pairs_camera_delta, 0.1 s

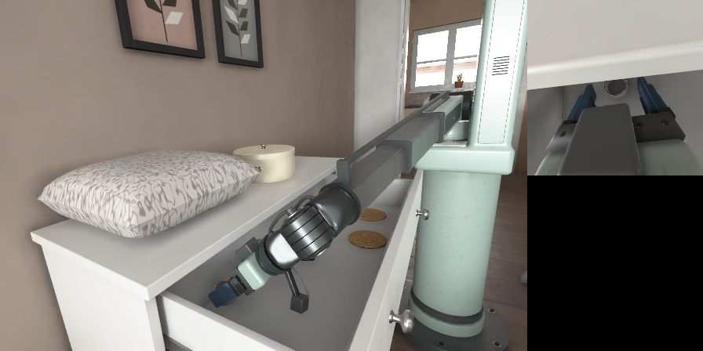R -65 218 547, -61 59 53, 49 -25 84, 77. Camera 377, -7 -97 -25

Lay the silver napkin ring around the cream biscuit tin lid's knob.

position x=-9 y=+7 z=+8 rotation rx=+0.0 ry=+0.0 rz=+0.0
